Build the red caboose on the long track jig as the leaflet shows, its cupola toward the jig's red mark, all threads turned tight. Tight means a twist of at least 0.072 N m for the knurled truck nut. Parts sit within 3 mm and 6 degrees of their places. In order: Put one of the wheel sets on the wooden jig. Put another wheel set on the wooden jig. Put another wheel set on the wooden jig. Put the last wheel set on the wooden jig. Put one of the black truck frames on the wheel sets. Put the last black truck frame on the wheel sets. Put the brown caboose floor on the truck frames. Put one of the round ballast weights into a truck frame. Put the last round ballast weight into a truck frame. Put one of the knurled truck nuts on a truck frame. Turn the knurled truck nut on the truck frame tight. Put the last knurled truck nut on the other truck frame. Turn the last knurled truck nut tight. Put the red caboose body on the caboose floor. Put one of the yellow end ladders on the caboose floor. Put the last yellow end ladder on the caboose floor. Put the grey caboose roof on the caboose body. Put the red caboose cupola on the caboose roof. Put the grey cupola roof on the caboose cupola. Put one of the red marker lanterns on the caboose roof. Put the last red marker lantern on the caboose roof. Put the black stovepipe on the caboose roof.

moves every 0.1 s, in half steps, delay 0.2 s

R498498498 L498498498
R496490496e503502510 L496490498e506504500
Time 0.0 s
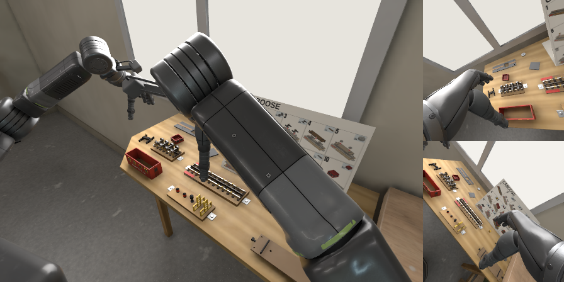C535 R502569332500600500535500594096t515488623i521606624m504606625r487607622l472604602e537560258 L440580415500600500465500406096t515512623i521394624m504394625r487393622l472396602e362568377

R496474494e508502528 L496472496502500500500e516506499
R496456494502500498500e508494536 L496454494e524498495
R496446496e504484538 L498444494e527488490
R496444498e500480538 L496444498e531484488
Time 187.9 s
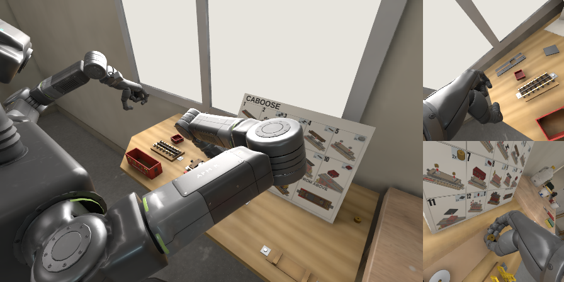C535 R511628381500600500599500484014t515531624i524559625m506561626r490543556l478542551e530559322 L422597452500600500435500424023t517480606i517426607m506456574r490460566l479461559e333578426

R500496498500394502500t500499500i500503500m500502500r500499502l500499501
R500498496500382502500r500498506l501498505
R500500496502380500500i499502500r500499505l500498504
R500498498502382500500r500499503l501498504
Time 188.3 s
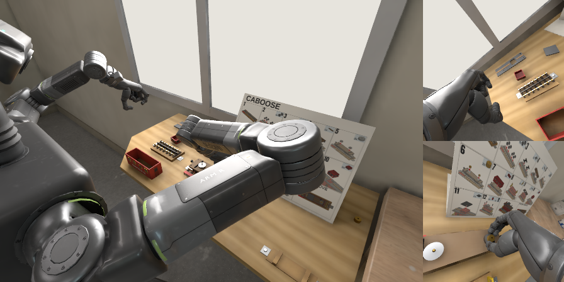C535 R511628381500600499591501542019t515529624i524563625m506564626r490542557l478541551e536557307 L422597452500600500435500424023t517480606i517426607m506456574r490460566l479461559e333578426

R500496498502390500500r500498503l500499504e516508407 Le500502500
R500496498502404500500i500501500r500498504l501500504
R502496498502416502500r500499503
R502498498500424502500r500500502
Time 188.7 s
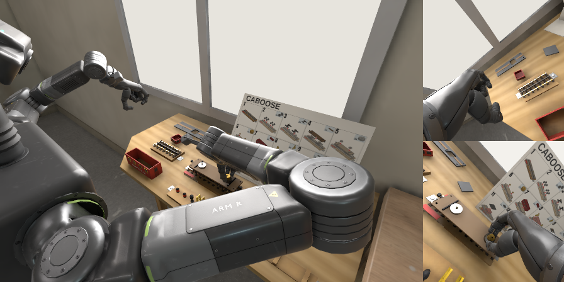C535 R511628381500600499541501591020t515529624i523564625m506564626r490540562l478539556e539559292 L422597452500600500435500424023t517480606i517426607m506456574r490460566l479461559e333579426

R502498500502428502500r500501501l500500501
R500498500502430500500r500501501
R500498500502432500500r500501501e506538500
R500498500500426500500e507568514
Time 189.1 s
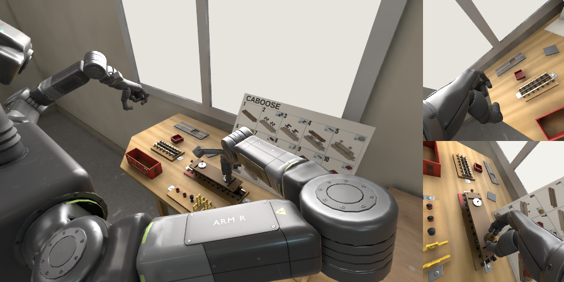C535 R511628381500600499481501598020t515529624i524565625m506564626r490540565l479539559e540560285 L422597452500600500435500424023t517480606i517426607m506456574r490460566l479461559e333579426

R500498498500414500500e506592526
R500498496500404500500e499586546
R500500496500394500500
R500498500500384500500
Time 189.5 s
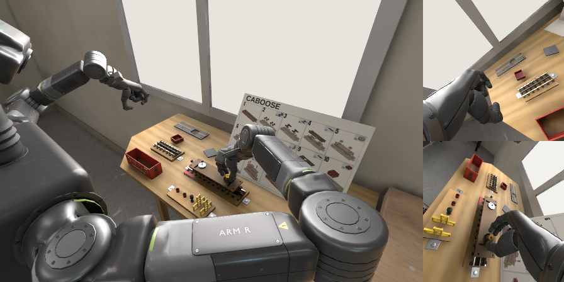C535 R511627381500600500432500574020t515529624i524565625m506564626r490540566l479539560e541576290 L422597452500600500435500424023t517480606i517426607m506456574r490460566l479461559e334579426

R498498500500380500500
R498498500500386500500t500503500i500499500m500496499e468490606
R500498498500412500500t500505500i500496500m500494499
R500496498500440498500m500494500
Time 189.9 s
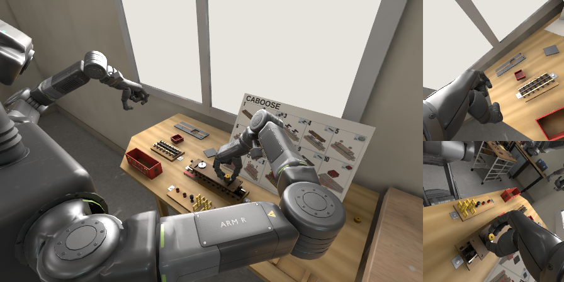C535 R511628381500600500401500512020t515529624i524565625m506564626r490540566l479539560e538580305 L422597452500600500435500424023t517480606i517426607m506456574r490460566l479461559e334579426

R502498496500470498500t499500500i500496500m500495500
Ri500496500m500495500
Rt500499500m500501500
Ri500496500
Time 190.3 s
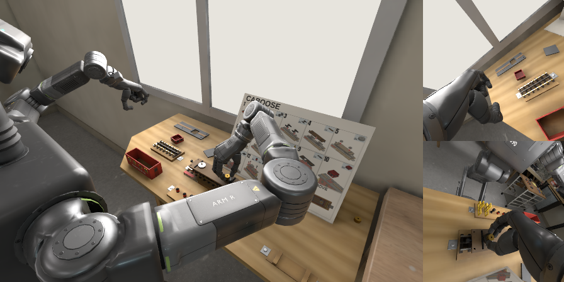C535 R511627381499600500406499466013t515531625i524561625m506558626r490540566l479539560e534578317 L422597452500600500435500424023t517480606i517426607m506456574r490460566l479461559e333579426

Ri500496500
Rt500507498i499498499m500495498
R500500498500510500500t501511497i499497499m500493498r500500497l501500497
R500500498500528500500t501509497e511496477
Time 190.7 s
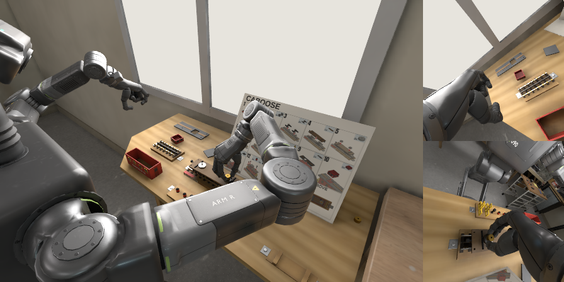C535 R511627381500600500406500466014t515530625i524558626m506560626r490540566l479539560e534578317 L422597452500600500435500424023t517480606i517426607m506456574r490460566l479461559e333579426

R500500496502556500500t501510497i499496498r500500497
R500500496502588498500t501512497m499494498r500500497l501500497
R500498496500610500500t501513496i499495498m499493497r500500497e530496398
R500498496500618500500t501515496
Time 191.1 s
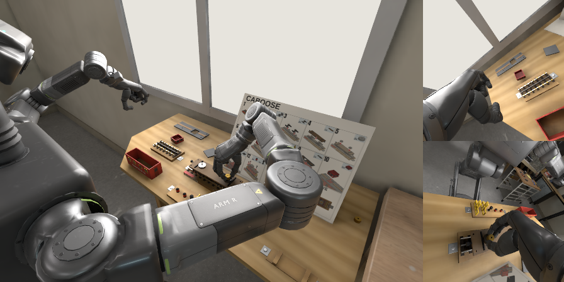C535 R511628381500600500400500493010t515532624i523557625m507557625r490540563l479539557e538578307 L422597452500600500435500424023t517480606i517426607m506456574r490460566l479461559e334579426

R500498498502612500500t502516495i499494498m500492496r500500497l500500498
R500498498502602500500t502517495i499493498l500500498e509468423
R500498498502594502500m499491496r500501497l500500498
R500498498502586500500m499491496l500501498
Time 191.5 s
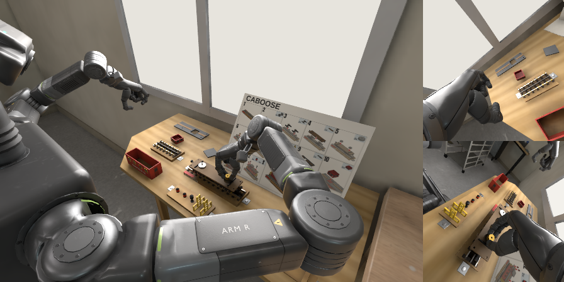C535 R511628381501600499420501560010t515533624i523558625m506557625r490540560l479539554e541576293 L422597452500600500435500424023t517480606i517426607m506456574r490460566l479461559e334579426

R500500498502578500500e499468478
R498500498500574500500
R498500498500576500500t501515495r499501499l500501499e498472504
R498500498500580500500
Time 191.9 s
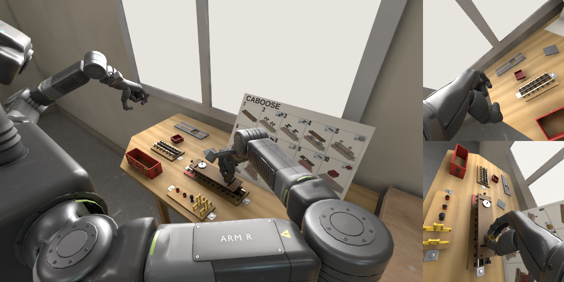C535 R511628381501600500469500595009t515533624i524558625m506557625r491541557l479540552e541569284 L422597452500600500435500424023t517480606i517426607m506456574r490460566l479461559e334579426

R500498498500584500500t502516495r499501499
R500498498500592500500r500502499l500501500
R500500498500604500500e491498579
R500500500500614500500
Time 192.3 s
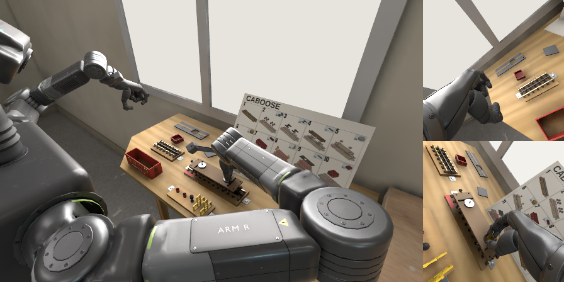C535 R511628381500600500531500595009t515533624i524558625m506557625r490542556l478541551e541566290 L422597452500600500435500424023t517480606i517426607m506456574r490460566l479461559e333579426

R498498500500618500500e475496612
R500498500498620500500
R500500498498620500500t501514495i499494497e458482607
R498500496498600500500t501507498i499497499m500496498e457462587
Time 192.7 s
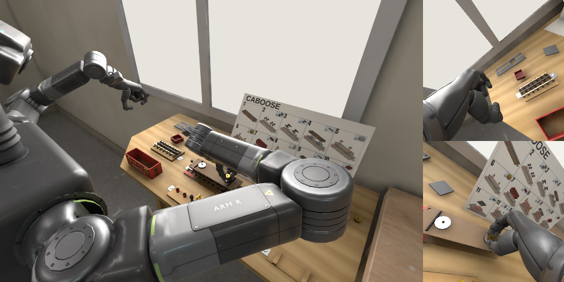C535 R511628381499600501584500554009t515533624i524558625m506557625r490543556l478542551e538566304 L422597452500600500435500424023t517480606i517426607m506456574r490460566l479461559e334579426

R498498496498570498500t500499500i500501500m500501500
R500498496496540500500
R500498496498518500500t500498500i500502500m500501500
R500498496498492500500t500498500i500502500m500502500
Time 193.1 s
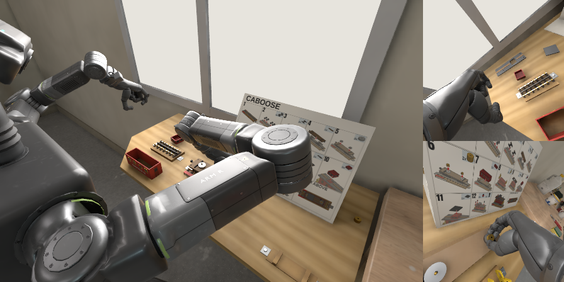C535 R511628381500600501599500489011t515532624i524558625m506558625r490543556l478542551e531562321 L422598452500600500435500424023t517480606i517426607m506456574r490460566l479461559e334579426

R498498496500472500500t500496500i500504500m500504500
R500498498500440500500e518484461
R502498498500408500500t500499500
R502498498500386500500i500502500m500503500r500499502l500500502e536484406
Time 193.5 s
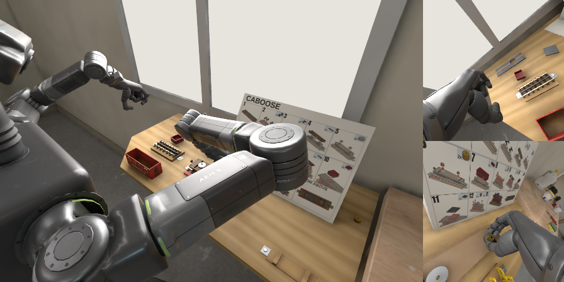C535 R511628381500600500600500494018t514529624i524562625m506562626r490543556l478542551e532561319 L422597452500600500435500424023t517480606i517426607m506456574r490460566l479461559e334579426

R500498496500380502500r500498506l501498505
R500498496500382502500r500498504l500499503
R500498496502384500500i500501500r500499507l501498505e520506399
R500498498502394500500r500499505l500499504
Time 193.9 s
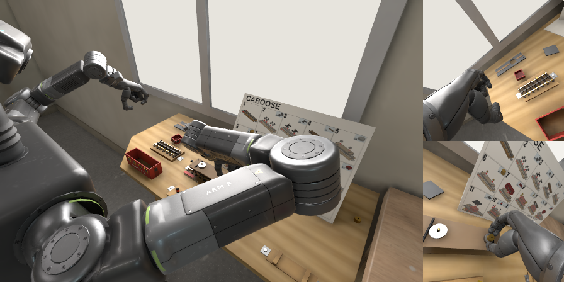C535 R511628381500600499581501558021t514528624i524564625m506564626r490542558l478541553e537559305 L422597452500600500435500424023t517480606i517426607m506456574r490460566l479461559e334579426

R500496498502408500500r500499505
R502498498500418502500r500500502
R502498500500426502500r500500501l501500501
R502496500502428502500
